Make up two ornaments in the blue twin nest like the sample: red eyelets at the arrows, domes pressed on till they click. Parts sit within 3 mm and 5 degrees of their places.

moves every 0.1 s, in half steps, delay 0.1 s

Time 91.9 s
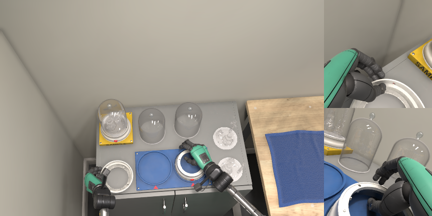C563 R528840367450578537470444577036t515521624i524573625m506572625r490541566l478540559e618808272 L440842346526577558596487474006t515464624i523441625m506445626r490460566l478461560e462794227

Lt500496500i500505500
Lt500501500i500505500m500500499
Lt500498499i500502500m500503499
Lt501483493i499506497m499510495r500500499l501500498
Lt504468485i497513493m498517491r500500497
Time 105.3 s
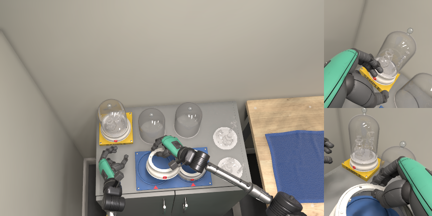C563 R495816360445583500464476590000t515542623i524553625m506555625r490543556l478542551e607792302 L462807354543553573587500450036t515479624i524428625m506428625r490460566l478461560e459792222

R467522511537502495500
R469526511537502495500e468510481
R474542509531500495500
R482556505522500497500t507534481i494476487
R491552501513500500500
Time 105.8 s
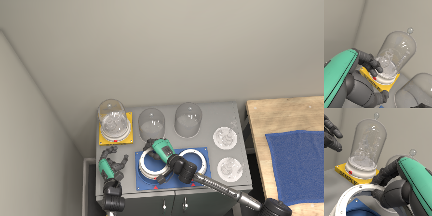C563 R488826363448582524463453580000t515542623i524554625m506555625r490543556l478542551e599795296 L462807354543553573587500450036t515479624i524428625m506428625r490460566l478461560e459792222

R498538499
R502520501
hold
hold
R500500500
R500502500
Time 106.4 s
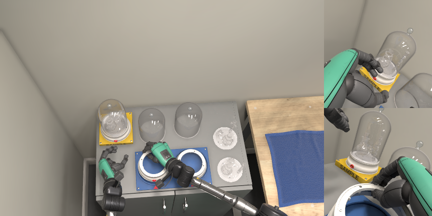C563 R488831363448581526463451579000t515542623i523554625m506554625r490543556l478542551e597797293 L462807354543553573587500450036t515479624i524428625m506428625r490460566l478461560e459792222

R500514500500498500500
R500526500501494503500
R500534500503492503500
R500532500503494503500e495500496
R498526499e496498501
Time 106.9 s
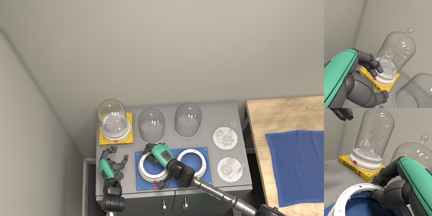C563 R487838363445580524460449577000t515542623i523554625m506554625r490543556l478542551e596797292 L462807354543553573587500450036t515479624i524428625m506428625r490460566l478461560e459792222

R499518497501498503500e497498501
R501510498e498500499
hold
hold
hold
Rt505526487i496481491m499485492
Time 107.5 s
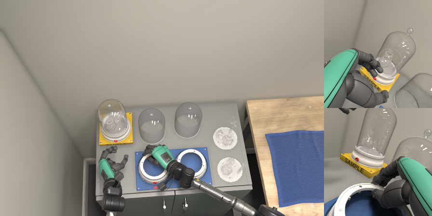C563 R487840363444579524460448576000t515542623i523554626m506554625r490543556l478542551e596797292 L462807354543553573587500450036t515479624i524428625m506428625r490460566l478461560e459792222

Rt502509497i499493498m500495498
Rt500499500i500501500m501500500
Rt500499500m501501500
Rt500499499i499501499m500502499
Rt500498499i500501499m500502499
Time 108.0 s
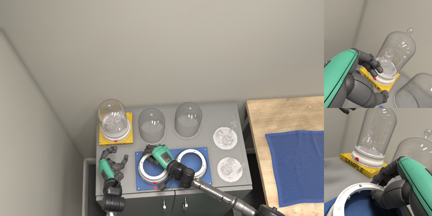C563 R487840363444579524460449576002t515540623i523557626m506557625r490543556l478542551e596797292 L462807354543553573587500450036t515479624i524428625m506428625r490460566l478461560e459792222

Rt500494500i500505499m500505499r500499501l500499501
Rt500486501i500512499m500510500r501497503
Rt500484501i500515500m500514500r500498506l501498505
Rt500488501i500510501m500510501l501499504
Rr500500503
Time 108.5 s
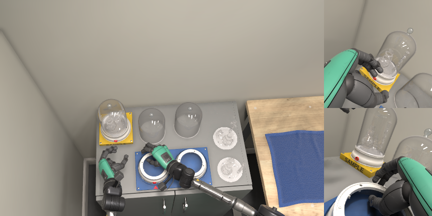C563 R487840363444579524460449576033t515523624i523571625m506571625r490540561l479539555e596797292 L462807354543553573587500450036t515479624i524428625m506428625r490460566l478461560e459792222

Rr500500502l500500502
R502496501r500500502
R509478499r500500502l500500502
R519456493r500500502
R530436493498502499500r500500502l501500502
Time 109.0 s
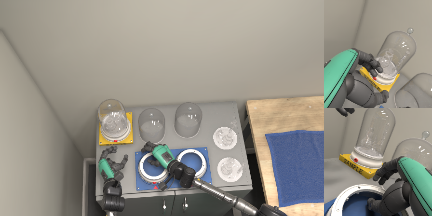C563 R489836362444579525460448576036t515521624i523572626m506572625r490540564l478539558e600797294 L462807354543553573586500450036t515479624i524428625m506428625r490460566l478461560e459792222

R540428494497504497500r500500502
R549422503491508495500
R558420514487512494500l500500501
R566418523483516493500e552468540
R569418526482516492500
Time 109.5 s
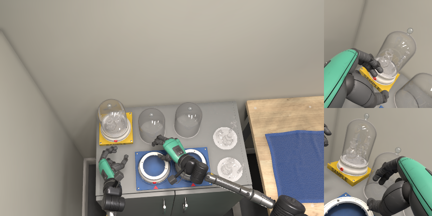C563 R503816364450583523466457583036t515521624i523572626m506572625r490540566l479539560e615792302 L462807354543553573586500450036t515479624i524428625m506428625r490460566l478461560e459792222

R572424530480516491500
R578430531479516493500
R586442534478516495500
R593454538477516495500
R599468540476514496500e551468516
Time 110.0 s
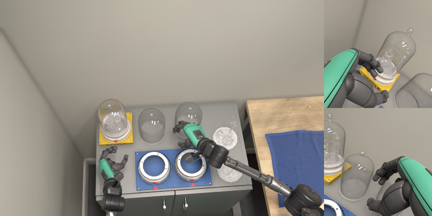C563 R522801371457589514475473593036t515521624i523572626m506572625r490540566l479539560e624786308 L462807354543553573586500450036t515479624i524428625m506428625r490460566l478461560e459792222

R599476540475510500500
R600482541476508503500
R602480541480506504500
R603484539481502507500
R603490539482500511500
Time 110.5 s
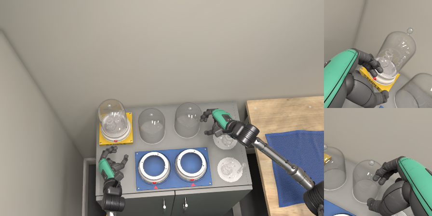C563 R551795382456590498483494598036t515521624i523572626m506572625r490540566l479539560e641778309 L462807354543553573586500450036t515479624i524428625m506428625r490460566l478461560e459792222

R601504539485498514500
R599520538489496515500
R595540537493494515500e543494476
R590552535497494516500
R583558531499494516500
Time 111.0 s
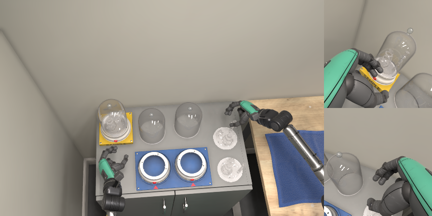C563 R576802392445582487480501598036t515521624i523572626m506572625r490540566l479539560e653776303 L462807354543553573586500450036t515479624i524428625m506428625r490460566l478461560e459792222

R573556528500494515500
R557544520499494510500
R536528513499496508500
R517514505
hold
